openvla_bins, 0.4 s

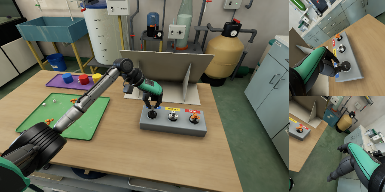R 417 92 301, 1 75 66, 29 -63 72, 96, tips 15 -12 123, 21 106 124, 4 106 125, -13 107 122, -28 104 102. L 38 43 600, 4 74 67, -100 6 -2, 2, tips 15 -33 124, 16 -57 125, 7 -44 66, -9 -41 59, -21 -41 54. Base. Head 17 39. Camera 532, -1 -75 -66

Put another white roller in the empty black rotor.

128 128 128 128 128 128 255 128 128 128 128 128 128 128 128 128 128 128 128 128 128 128 128 130 130 128 128 128 1 128 128 128 128 128 128 128 128 128 128 128 128 128 128 128 128 128 128 128 128
